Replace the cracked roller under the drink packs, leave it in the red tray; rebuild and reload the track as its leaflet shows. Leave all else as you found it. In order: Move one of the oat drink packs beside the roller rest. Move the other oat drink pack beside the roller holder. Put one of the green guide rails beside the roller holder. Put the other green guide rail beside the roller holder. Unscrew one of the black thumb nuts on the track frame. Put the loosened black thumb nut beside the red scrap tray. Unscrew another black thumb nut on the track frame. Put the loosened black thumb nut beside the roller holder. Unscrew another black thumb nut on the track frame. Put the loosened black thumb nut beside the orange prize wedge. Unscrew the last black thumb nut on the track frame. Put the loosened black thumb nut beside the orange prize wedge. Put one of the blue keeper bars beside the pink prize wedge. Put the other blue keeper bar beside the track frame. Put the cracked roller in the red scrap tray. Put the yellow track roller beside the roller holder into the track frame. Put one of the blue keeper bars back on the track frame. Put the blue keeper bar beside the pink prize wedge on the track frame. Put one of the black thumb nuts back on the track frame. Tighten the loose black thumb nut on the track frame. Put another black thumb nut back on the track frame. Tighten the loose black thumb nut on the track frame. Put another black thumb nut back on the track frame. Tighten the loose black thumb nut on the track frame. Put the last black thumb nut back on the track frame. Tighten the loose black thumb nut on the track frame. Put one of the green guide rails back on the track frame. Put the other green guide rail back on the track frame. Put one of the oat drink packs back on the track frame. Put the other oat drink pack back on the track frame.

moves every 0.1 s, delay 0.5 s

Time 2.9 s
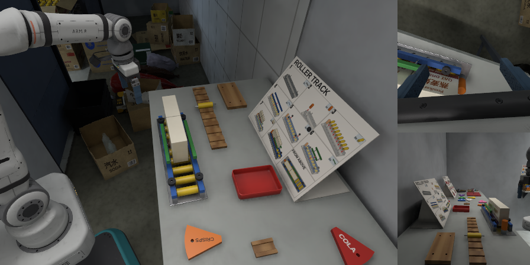C544 R440630430500600499441500581110e389553355

hold
B503500503
B510500510
B519500522
B529501535
R500500501 B537502547
B544502557
R499501501 B547503563
B549504568
B549505570
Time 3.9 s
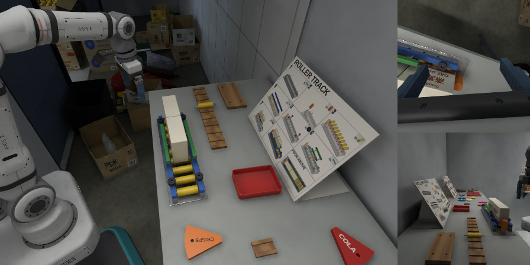C544 R443630437500600500438500579110e394553361

B547507566
B540507559
B533508545
B524511523
R500500500 B514511507
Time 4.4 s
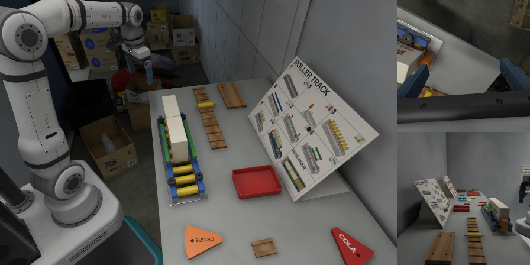C544 R443630465500600500426500568110e407553381

R501498498 B506513493
hold
hold
hold
hold
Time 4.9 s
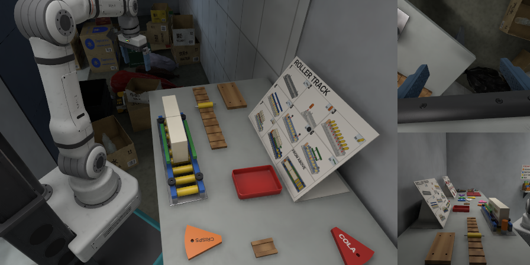C544 R436630483500600499416500555110e414553395

hold
hold
R503489493500508500464 B500500500
R507480484500517500500
R514480471500525500500
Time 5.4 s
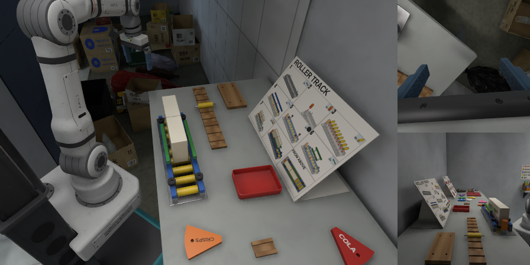C544 R437630483500600499417500556110e414553395

R520486461500531500500
R522490455500534500500
R522492453500534500500
R523495453499534500500
R523496453499534500500
R523497453499534499500
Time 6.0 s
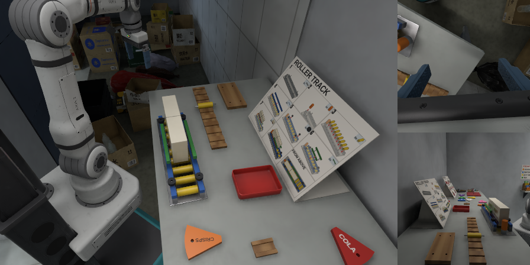C544 R442623474500600500436500577096e413551385

R523498452500534499500
R523499452500535500500
R523499453499535500500
R524500453499534500500
R524501453499534499500
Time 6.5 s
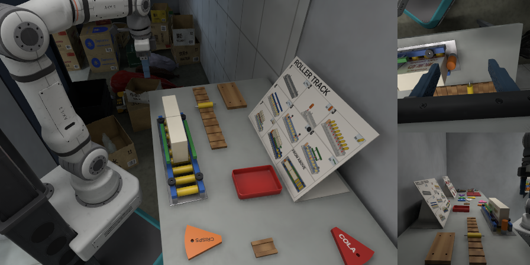C544 R454620449499600500496500600074e405551369

R523502452499534499500
R523503453499534500500
R523506455499533500500
R521510459499531500500
R515516471499524500500
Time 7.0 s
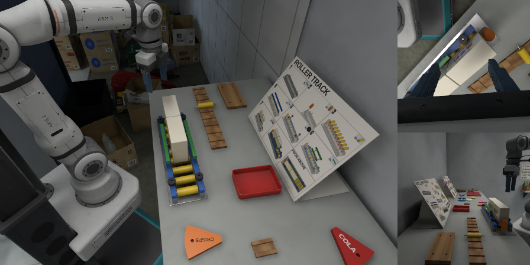C544 R467619424499600501558500582074e395552364

R509519483499517499500
R504513492499509499500
R501504497
hold
hold
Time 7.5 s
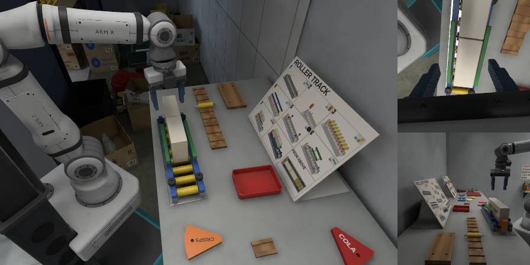C544 R478623400499600501594500534074e392552369

R503515499
R505531497500501500500
R504538498
R501537499
R500532500
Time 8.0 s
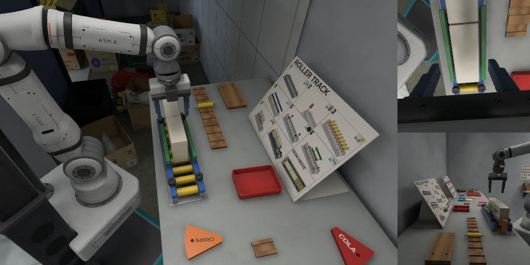C544 R480627397500600500597500523074e392552370

R501524500
R500512500
hold
R500499500500500500500
hold
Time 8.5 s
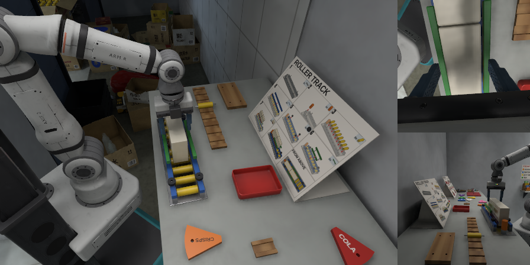C544 R481646396500600500597500522074e399551372

hold
R500500500
R500500500500500500470
hold
hold
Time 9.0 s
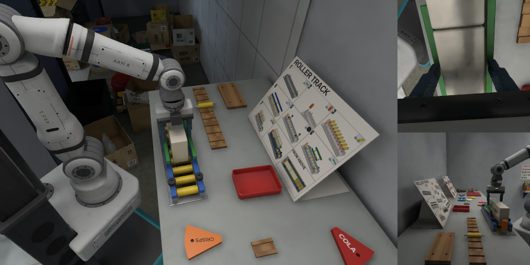C544 R481649396500600500597500522074e400551372

hold
hold
hold
hold
hold
R500491500
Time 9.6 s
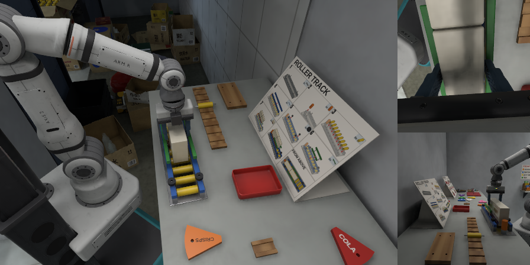C544 R481649396500600500597500522054e400551372

R500475500500500500490
R500459500
R500448500
R500448500
R500454500
R504464496
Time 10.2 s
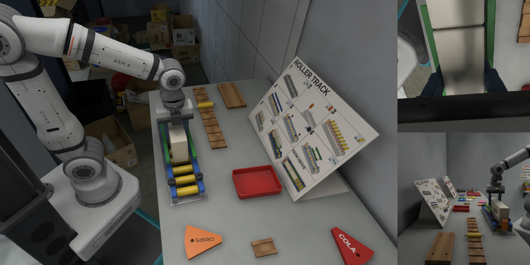C544 R481646396500600500597500522052e398552372

R513474489500499500500
R523486480500498500500
R533496472500498500500
R538503466499498500500
R540508464499498499500
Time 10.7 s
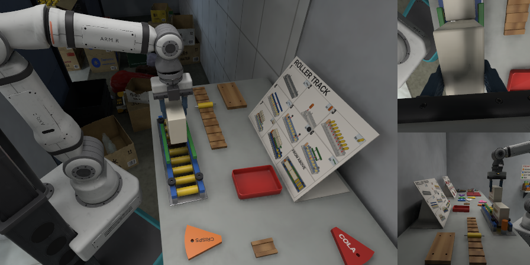C544 R482622396500600500597500522052e393552370

R540510465500498499500
R539511465500497500500
R539513465499497500500
R538514465499498499500
R538514466499498499500
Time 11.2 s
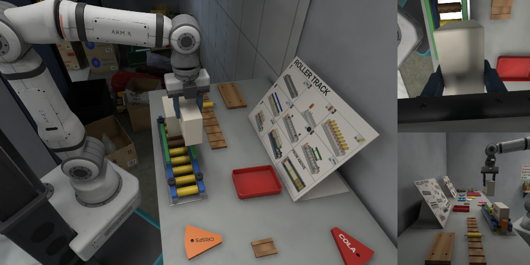C544 R497618383499600500597501526052e407551375

R539514466500498500500
R539515466500498500500
R538515466500497499500
R538515466499497499500
R538516466499498500500
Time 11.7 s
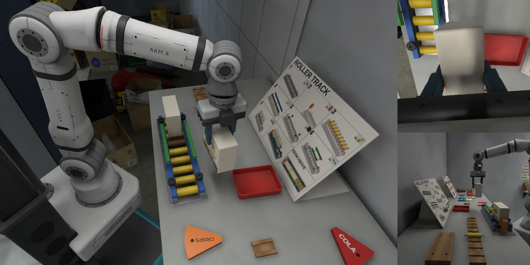C544 R519626364500600500595500530052e429553373

R538517467500498500500
R538518467500498499500
R535519469499498499500
R531522473499498500500
R522524481500498500500
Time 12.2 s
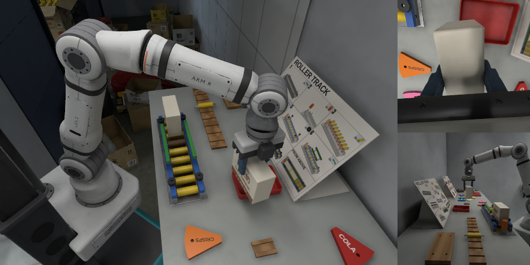C544 R540635346500600500594500535052e453561365

R512528490
R504526497500499499500
R501521500
R499513501
R499505501
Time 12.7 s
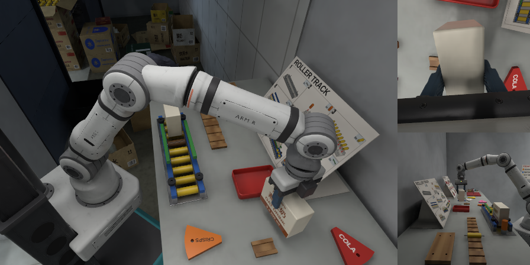C544 R558647330499600500592501538052e472575356

hold
hold
R500498500
hold
hold
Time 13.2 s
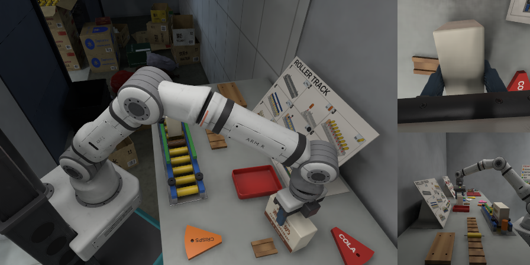C544 R560659328500600500592500539052e474577355

hold
R500500500500500500522
hold
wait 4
R500494500
R500480500
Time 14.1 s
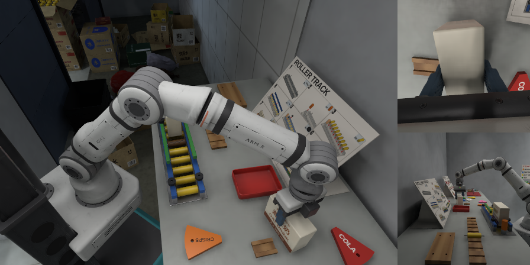C544 R560659328500600500592500539063e474577355

R499470502
R496468504
R491471510500501500500
R481476522500502500500
R472481534500502500500
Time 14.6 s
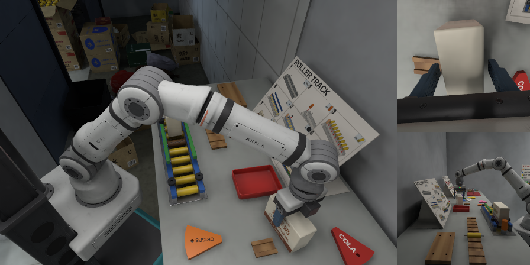C544 R560655328500600500592500539074e473577355

R467485539500502500500
R466488540500502500500
R466489541500502500500
R465490541
R465491540501502501500
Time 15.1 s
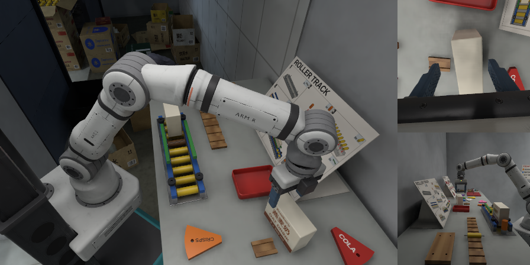C544 R552641337500600500593500537074e463568361

R466492540501502501500
R466492541500502501500
R465492542500502500500
R465492541501502500500
R465493541501502501500
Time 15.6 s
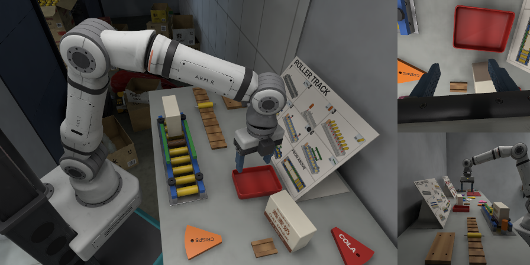C544 R533635359500600500594500534074e443557371

R466494541501502501500
R466494541501502501500
R465493541500502500500
R465494542500502500500
R465495542501502501500
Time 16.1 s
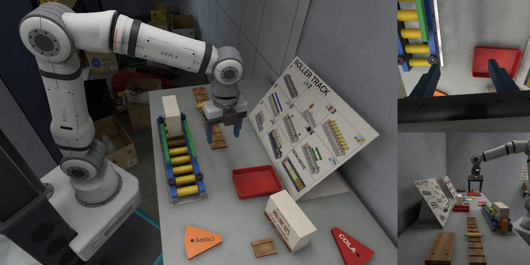C544 R514631381500600500595500530074e423552376

R466497542501502501500
R466498542501502501500
R466499541501502501500
R468502539
R473507533501501500500
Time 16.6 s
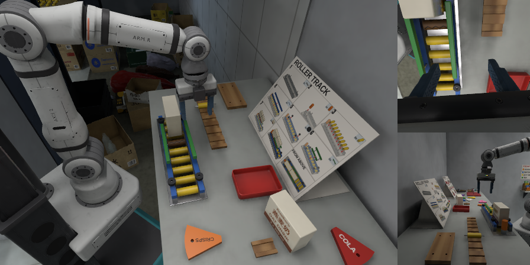C544 R495628403500600499596500527074e408551375

R481513524501502500500
R489515514
hold
R500502502
hold
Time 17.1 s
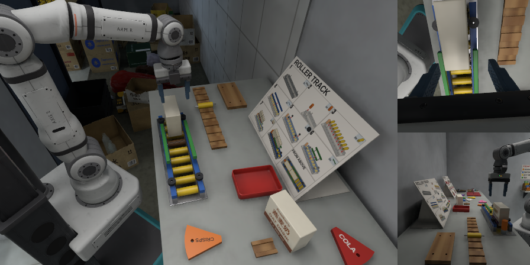C544 R477629424501600499597500524074e403551370

R500500500
R500504500
R500515500
R501524500
R501527500
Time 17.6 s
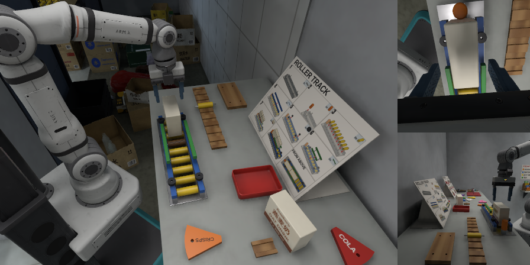C544 R474633427500600500597500522074e404551371

R500525500
R500521500
R500515500
R500507500
hold
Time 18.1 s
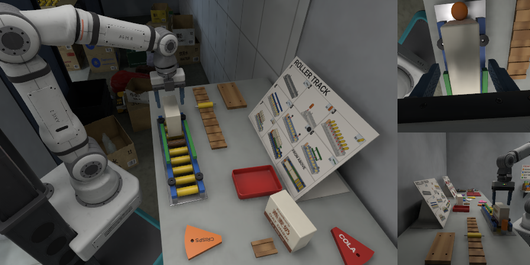C544 R474642427500600500597500522074e406551373

hold
R500500500500500500470
R500500500
hold
hold
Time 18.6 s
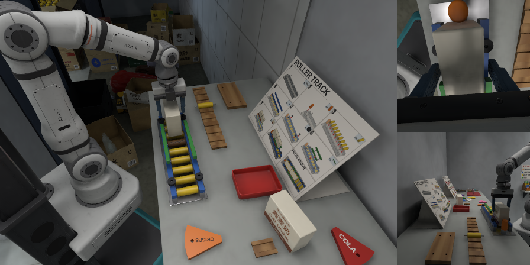C544 R474649427500600500597500522074e408551374

hold
hold
hold
hold
R500493500
R500478500
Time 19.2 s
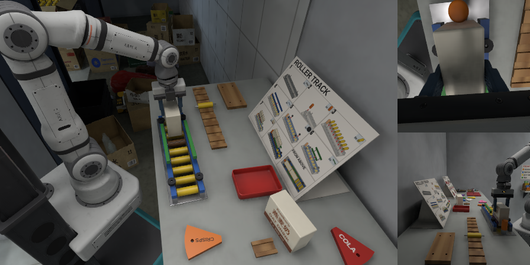C544 R474649427500600500597500522052e408551374

R500464500
R500455500
R506459501
R518470504
R531484507
R542497510
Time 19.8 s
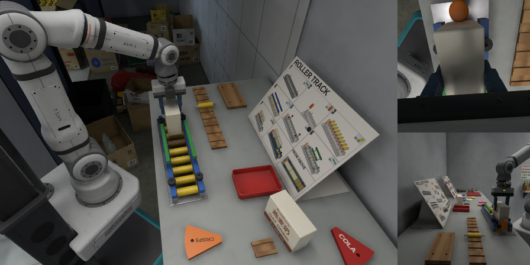C544 R474643427500600500597500522052e406551372

R549505510
R552510511
R551513511
R550514510
R550515510
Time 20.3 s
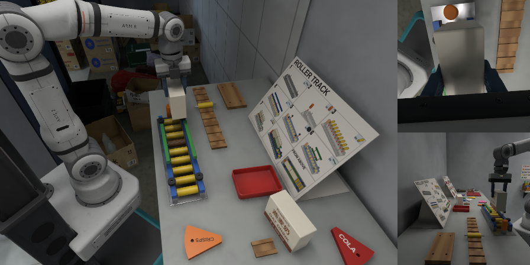C544 R484628430500600500597500522052e412551377

R549517511
R547520511
R543523509
R534527507
R519530504
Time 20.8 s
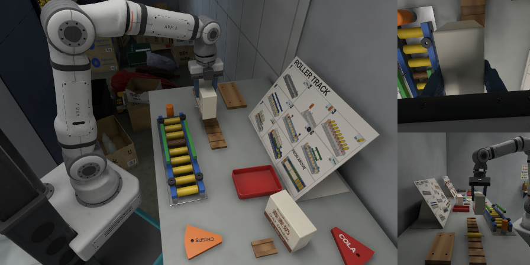C544 R511635436500600500597500522052e436556391

R506529501
R500524500
R499516500
R499506500
hold
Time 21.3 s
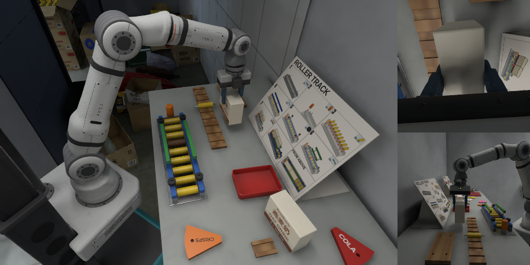C544 R534649441500600500597500522052e455565399

hold
R500498500
hold
hold
hold
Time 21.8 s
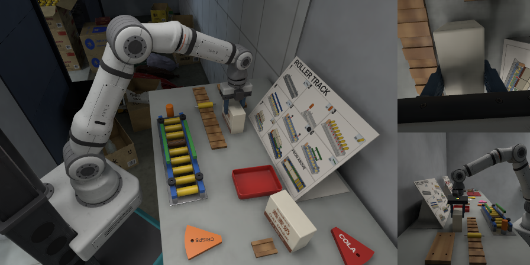C544 R534659441500600500597500522052e457567400

R500500500500500500516
hold
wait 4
R500496500
R500483499
R499470499
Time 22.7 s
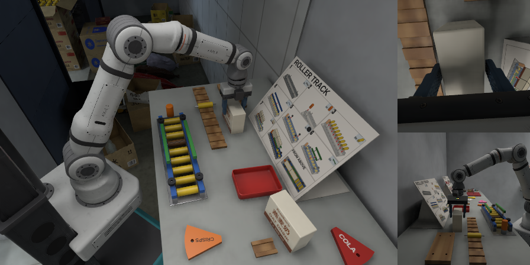C544 R534659441500600500597500522068e457567400

R496465496
R491466491
R480472480
R469478471
R464484466
R463489464
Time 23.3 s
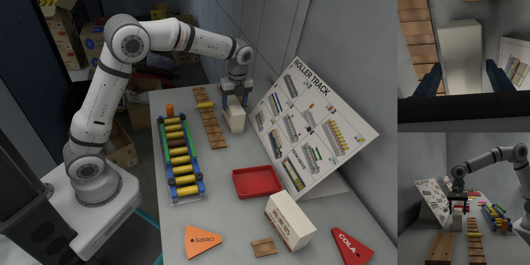C544 R534650441500600500597500522068e454564399

R463492463
R462493463
R462495463
R463498463
R465502465
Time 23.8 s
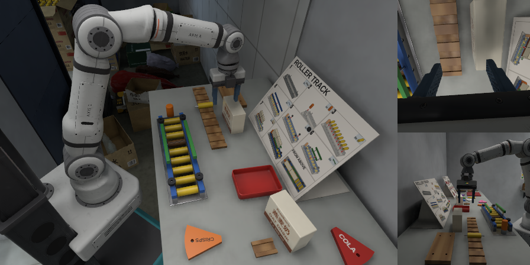C544 R520638427500600500597500522068e436555387

R469508469
R478515478
R488519488
R496513495
R499504499
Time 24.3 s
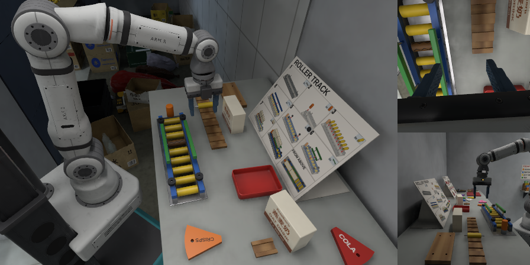C544 R500635407500600501597499522068e413551376

R500500500
hold
R500502500500500500464
R500512500
R500521500
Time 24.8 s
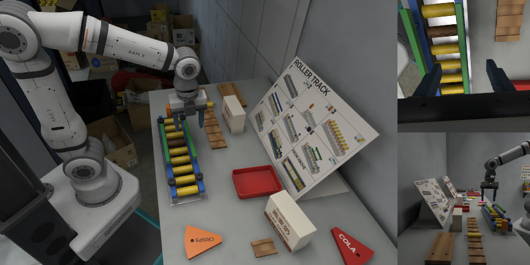C544 R492642399500600500597500522068e408551375

R500525500
R500523500
R499520500
R500515500
R500507500
R500502500
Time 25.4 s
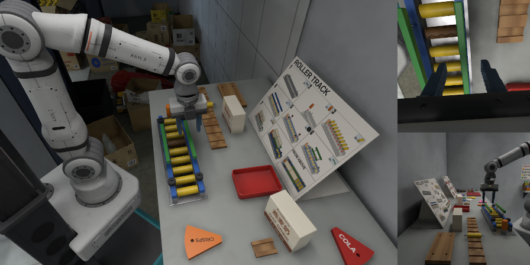C544 R492648399500600500597500522043e411551376

hold
hold
R500500500500500500468
hold
hold
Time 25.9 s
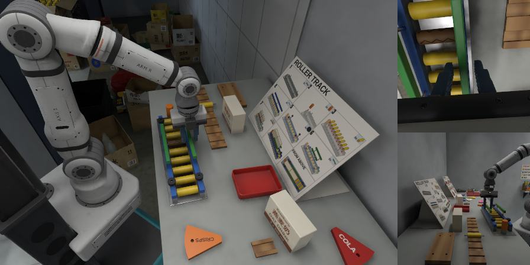C544 R492656399500600500597500522032e414551376

hold
hold
hold
R500496500
R500484500
R501473502
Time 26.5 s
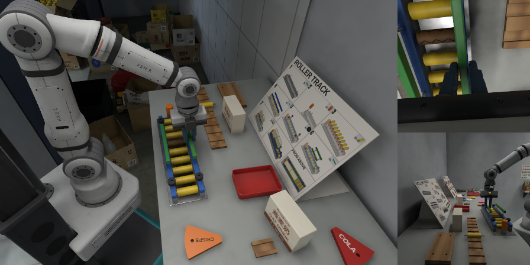C544 R492656399500600500597500522012e414551376

R505471510
R511474521
R518480533
R523484541500500501500
R525487545
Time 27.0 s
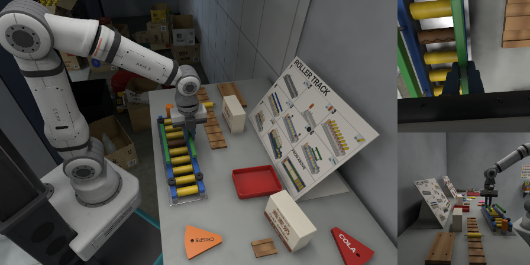C544 R492652399500600500597500522011e411551376

R525489546
R524491545500501500500
R524492545
R525493546
R525494546501500500500
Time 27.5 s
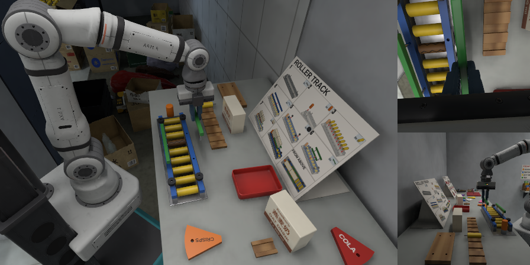C544 R500640415499600499597501522011e422552381

R525495546
R525495546
R525496546
R525498546501501501500
R525501546
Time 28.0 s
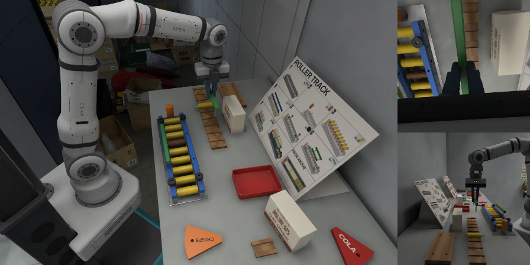C544 R513635440499600499598502521011e439557394

R525503546500500500500
R525507545
R524512544500500500500
R523521540
R520529535
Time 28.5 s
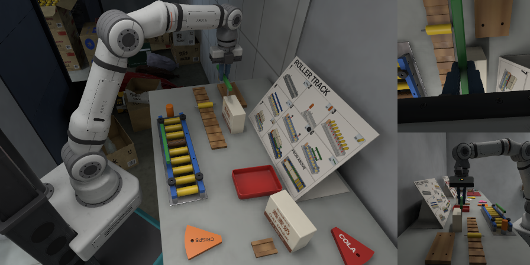C544 R527633465497600499598503520011e456570411

R514535525501501500500
R508536515
R503530506
R501522502500500500500
R500511500
